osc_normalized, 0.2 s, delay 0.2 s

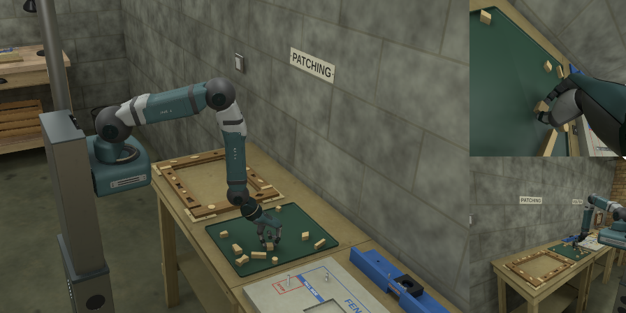R 501 -229 27, -3 -8 -100, 93 -38 0, 9, tips 15 30 124, 16 65 126, 7 44 68. Base. Camera -255 -1377 1073, 42 78 -46, 88 -47 0

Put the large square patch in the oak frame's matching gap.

[0.001, -0.005, 0.002, 0.103, -0.055, -0.166, 1.00, 0.000, 0.000, 0.000, 0.000, 0.000, 0.000, 0.000, 0.000, 0.000, 0.000, 0.000, 0.000]
